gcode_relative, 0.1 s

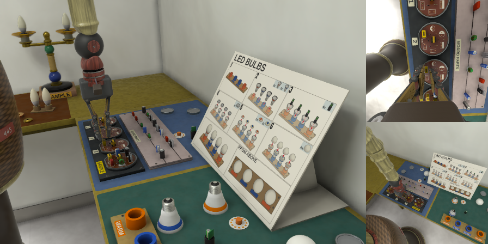R 342 260 844, 0 0 -100, 89 45 0, 14. Base. Camera 735 -705 1286, -13 91 -39, 99 11 -6

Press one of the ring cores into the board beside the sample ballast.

G91 G1 X15.0 Y6.3 Z-0.2 A-0.1 B0.0 C0.2 S17.4
